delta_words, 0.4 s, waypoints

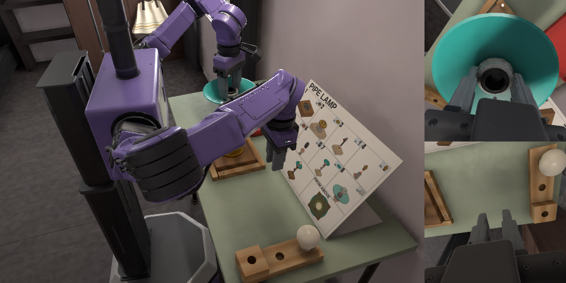R 134 554 560, 0 100 0, 29 0 -96, 22. L 31 495 826, 0 100 0, 66 0 75, 51. Base. Camera 1545, -3 65 76, 100 5 0

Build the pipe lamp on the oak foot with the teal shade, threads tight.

R right 0 L right 0 cw 56 close 8 B500500500
